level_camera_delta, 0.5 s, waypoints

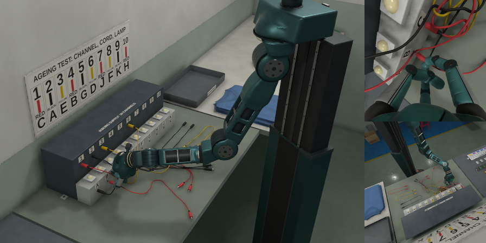R -226 1172 1398, -37 91 21, 79 42 -44, 13, tips 0 29 105, 7 4 150, -6 4 150. Base. Camera 2009, 1 53 84, 100 -3 0

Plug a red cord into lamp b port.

R494499503500500500487t500500499i490495494m511494492 B500500500
